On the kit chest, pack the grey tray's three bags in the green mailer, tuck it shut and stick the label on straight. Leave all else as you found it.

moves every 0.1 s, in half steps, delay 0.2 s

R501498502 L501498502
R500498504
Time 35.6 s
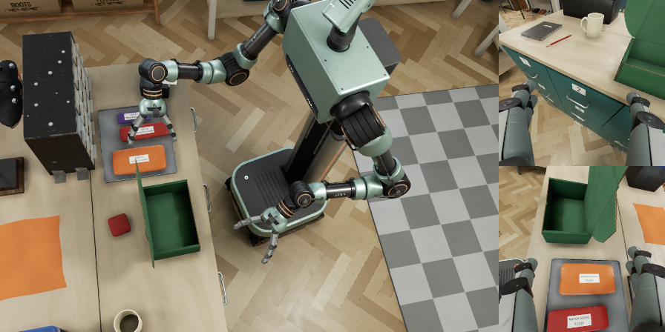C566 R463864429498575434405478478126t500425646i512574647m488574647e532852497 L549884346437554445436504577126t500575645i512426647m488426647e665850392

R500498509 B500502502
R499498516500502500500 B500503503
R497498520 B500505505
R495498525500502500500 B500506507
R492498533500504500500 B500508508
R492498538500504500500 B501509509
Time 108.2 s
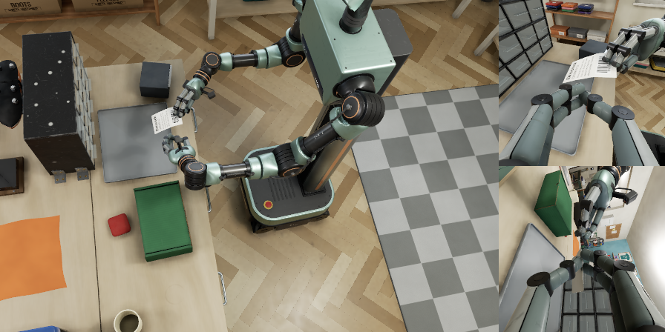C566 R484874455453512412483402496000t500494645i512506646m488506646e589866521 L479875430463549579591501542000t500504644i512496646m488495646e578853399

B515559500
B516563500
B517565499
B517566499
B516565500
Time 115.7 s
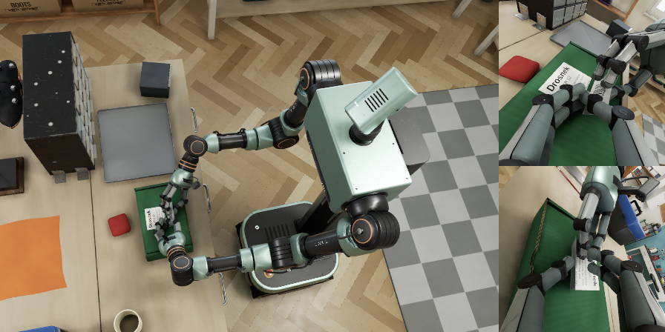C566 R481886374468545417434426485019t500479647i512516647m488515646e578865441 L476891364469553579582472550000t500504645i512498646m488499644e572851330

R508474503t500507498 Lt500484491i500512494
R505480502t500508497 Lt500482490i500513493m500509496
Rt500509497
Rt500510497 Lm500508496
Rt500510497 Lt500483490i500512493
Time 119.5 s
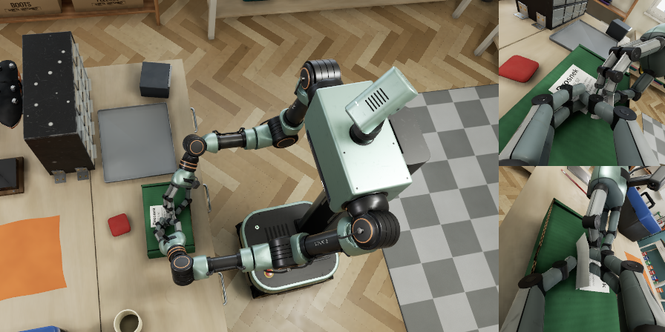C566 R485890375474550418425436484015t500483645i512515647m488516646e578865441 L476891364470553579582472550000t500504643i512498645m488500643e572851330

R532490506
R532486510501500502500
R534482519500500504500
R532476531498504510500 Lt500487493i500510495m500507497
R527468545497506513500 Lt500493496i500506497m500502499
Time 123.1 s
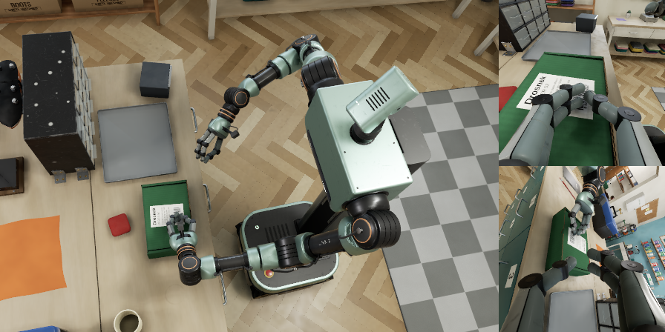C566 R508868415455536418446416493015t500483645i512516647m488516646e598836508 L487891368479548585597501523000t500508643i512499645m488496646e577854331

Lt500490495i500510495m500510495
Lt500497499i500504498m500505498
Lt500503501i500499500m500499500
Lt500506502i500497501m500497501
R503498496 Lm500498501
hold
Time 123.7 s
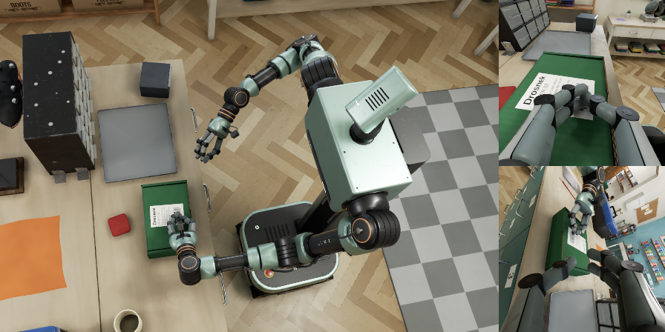C566 R508868415455536418446416493015t500483645i512516647m488516646e598836508 L487891368480548586597501523000t500507642i512499645m488499645e577855331

Lt500499500i500501500m500501500
Lt500489495i500508496m500508496
Lt500481490i500515492m500514492
Lt500484491i500513493m500513493
L504494495t500493497i500506497m500507497
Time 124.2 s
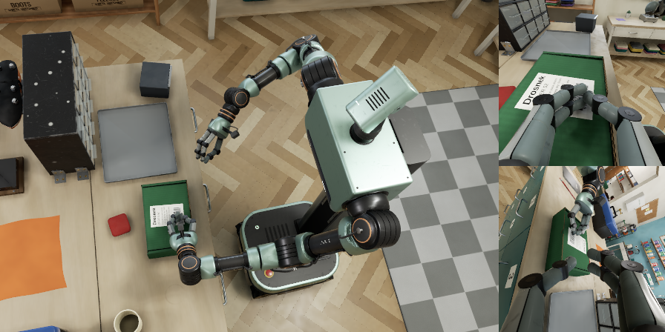C566 R508868415455536418446416493015t500483645i512516647m488516646e598837508 L487892368480548586597501523000t500507642i512500644m488499645e577854331

L505484497t500500501i500501499m500502499
L501484515500502500500t500506503i500496502m500497502
R504498498 L497492533500506500500t500505501m500497501
L498508526i500498501
L500520509500502500500t500499499i500502499m500501499
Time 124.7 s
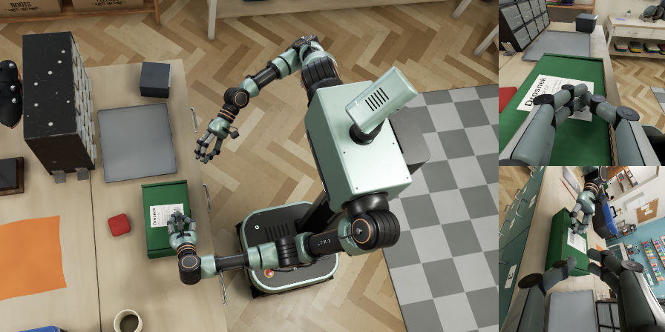C566 R508868414455536418446416492015t500483645i512516647m488516646e598837508 L487890370481548586598500522000t500509644i512499645m488498645e576854333

L503516501t500489495i500509496m500509496
Lt500481490i500515492m500514493
L505498497t500483492i500513493
L504486500t500492496i500507496m500507496
L501484515507504501500t500499499i500502499m500502499
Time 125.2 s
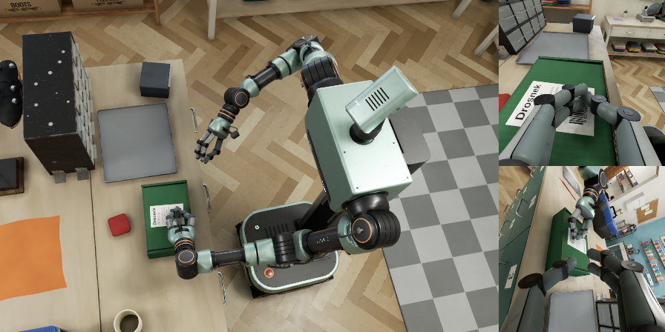C566 R508868415455536418446416492015t500483645i512516647m488516646e598837508 L487892373482548586598501520000t500506642i512501644m488500644e575853334

L498492530517508503500t500505502i500497501m500497502
L498508523513506503500t500505502i500497501m500497502
L500520509
L502514499t500502501
L504506495500500500500t500493497i500505498m500504498
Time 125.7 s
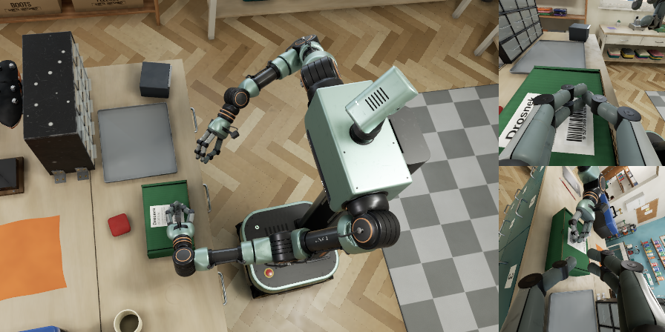C566 R507868415455536418446416493015t500483645i512516647m488516646e598837508 L486891378486541590599500516000t500510643i512498645m488498646e572851334

L504496495t500484492i500512494m500510495
L500486496t500480489i500515492m500515492
L469482496492492497500t500488494i500510495m500510495
L439486495486484498500t500495498i500504498m500504498
L453502495488486499500t500502501i500499501m500499501
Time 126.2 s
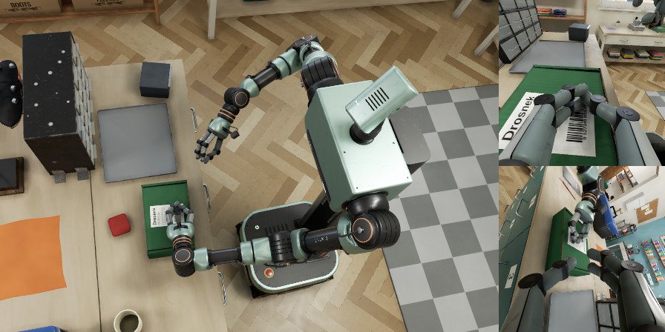C566 R507868415455536418446416493015t500483645i512516647m488516646e598837508 L485890378485541590599500516000t500505642i512501644m488501644e571850334

L485518497t500505502i500496502m500496502
L501516497497498499500i500497501m500497501
hold
L505498497
L500486496500498500500t500493497i500506498m500503499
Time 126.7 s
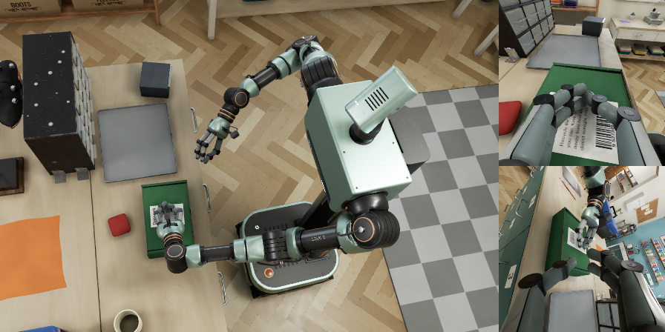C566 R508868415455536418446416493015t500483645i512516647m488516646e598837508 L476891377479548585597501524000t500510644i512498646m488500645e566847334

L472484494501484502500t500484492i500513494m500511495
L449490492502472504500t500481489i500516491m500515492
L462504495501478502500t500488494i500510495m500510495
L487516497t500495498i500504498m500504498
L501514497t500502500i500499500m500499500
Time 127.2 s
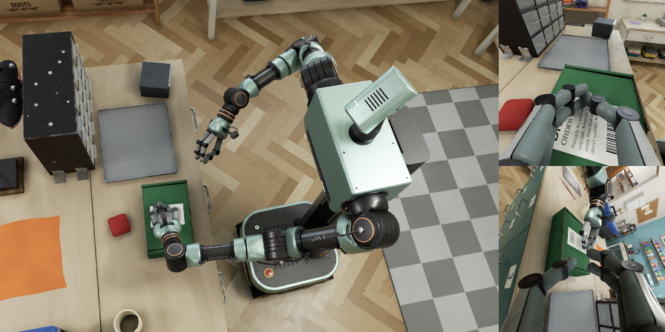C566 R507868415455536418446416493015t500483645i512516647m488516646e598837508 L469890376467547582593501536000t500506642i512501644m488501644e566846335

L503506496500498500500t500505502i500496502m500496502
L503496496t500504501i500497501m500495502
L504484494
L506484481501496502500m500497501
L510492466501492502500t500493497i500505497m500505498
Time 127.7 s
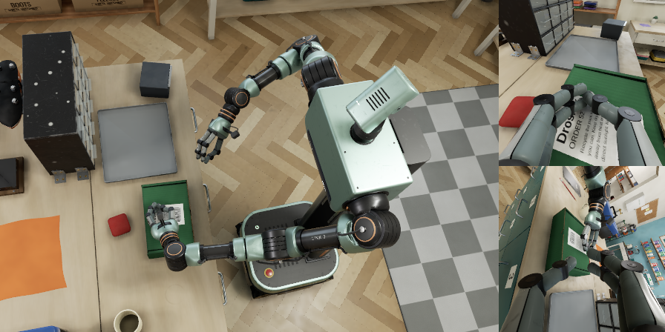C566 R508868415455536418446416493015t500483645i512516647m488516646e598837508 L468890376465547581592501539000t500511644i512498646m488498645e566846335

L511508470t500484492i500512493m500512494
L507516487t500480490i500515492m500515492
L503514496t500488494i500510495m500510495
Lt500496498i500504498m500504498
L502496499t500502501i500499501m500498501
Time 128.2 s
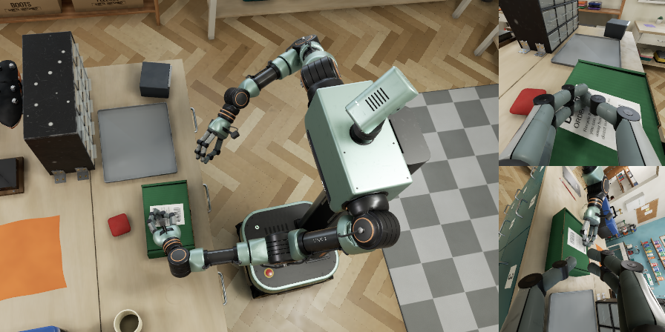C566 R508868415455536418446416492015t500483645i512516647m488516646e598837508 L469891371462546580591502542000t500505641i512501644m488501644e569849333

L506484499t500505502i500496502m500495502
L530484502500510500500m500496502
L557494507499520498500i500498501
L549508504497516499500t500498499i500502499m500501499
L521518501500508500500t500489495i500509496m500509496
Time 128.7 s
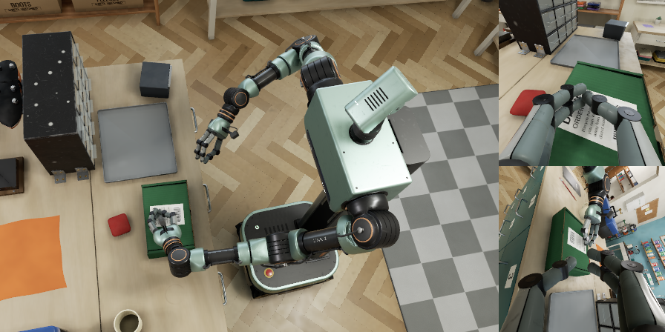C566 R507868415455536418446416493015t500483645i512516647m488516646e598837508 L473889371466547582593501538000t500510643i512497646m488497646e572851333

L504516500t500481490i500515492m500515492
Lt500484492
Lt500492496i500507496m500507497
Lt500499500i500502499m500501500
Lt500505502i500497501m500496502
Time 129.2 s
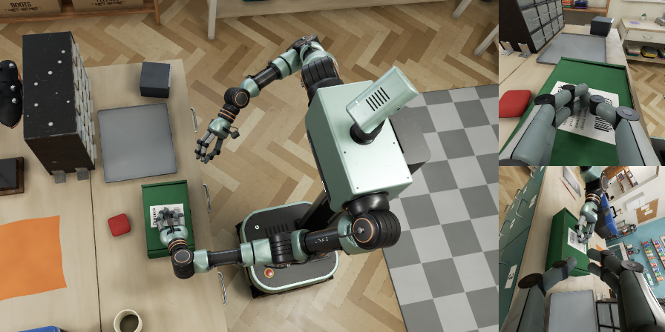C566 R508868415455536418446416493015t500483645i512516647m488516646e598837508 L477891372471547583595501532000t500505642i512501644m488501644e572851333

Lt500505502i500497501
Rt500496500i500504500m500504500 L504506498
Rt500488500i500512500m500512500 L504496498t500507502i500493502m500491503
Rt500486500i500514500m500514500 L504486498t500515501i500481502m500479503
L506478495t500520501i500480501m500475502
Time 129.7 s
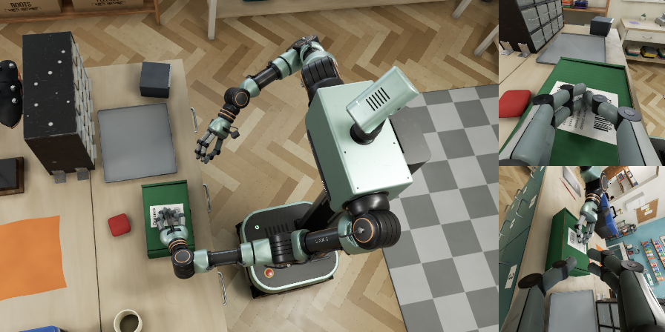C566 R508868415455536418446416493019t500481645i512518647m488518646e598837508 L477891372471547583595501532000t500511644i512497646m488499644e572851333

L510478488500502500500t500516500i500480500m500479500
L520474478500506500500t500509500i500485500m500486500
L529466469503508501500i500491500
L540462459503508501500m500497500
L547460451500508500500
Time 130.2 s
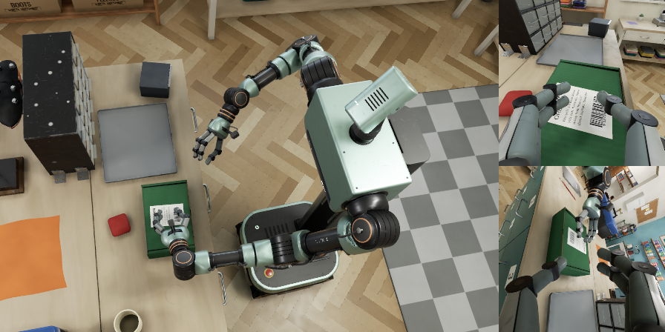C566 R508868415455536418446416493044t500469645i512530647m488530646e598837508 L480886369473547584595501530043t500532645i512472647m488471647e575853331

L555458450500508500500
L559458448500508500500
L559458448500510500500
L557458449499510498500
L553462450499508498500
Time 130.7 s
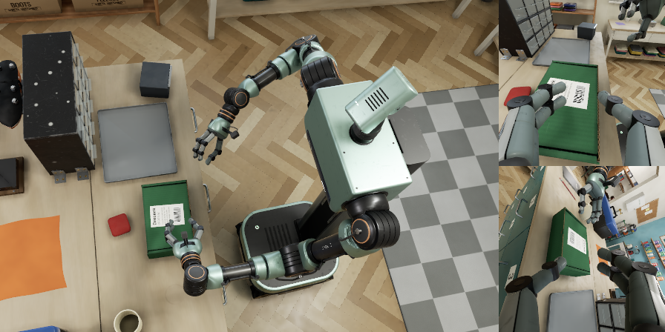C566 R508868415455536418446416493044t500469645i512530647m488530646e598837508 L494875355479547586597501523046t500532645i512469647m488469647e584857322

L551466454502508499500
L541472466502506499500
L527480477500504500500
L514490488
L505496497500502500500
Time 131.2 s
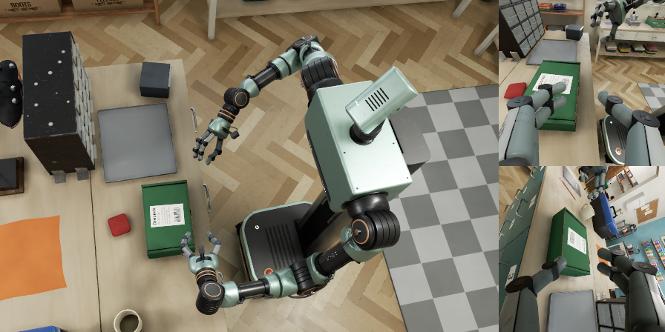C566 R508868414455536418446416492044t500469645i512530647m488530646e598837508 L506866344485548586599500517046t500532645i512469647m488469647e590858311

hold
hold
hold
hold
hold
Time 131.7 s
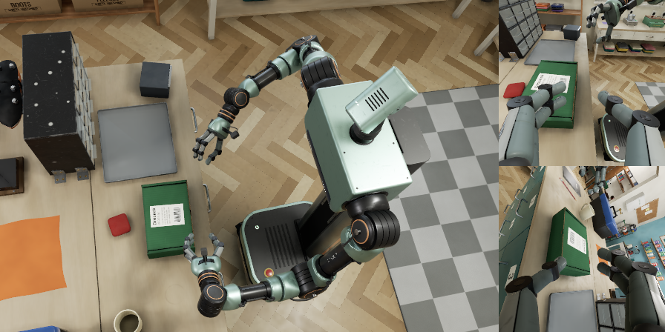C566 R507868415455536418446416493044t500469645i512530647m488530646e598837508 L507865343486548587599500516046t500532645i512469647m488469647e590858311

hold
hold
hold
hold
hold
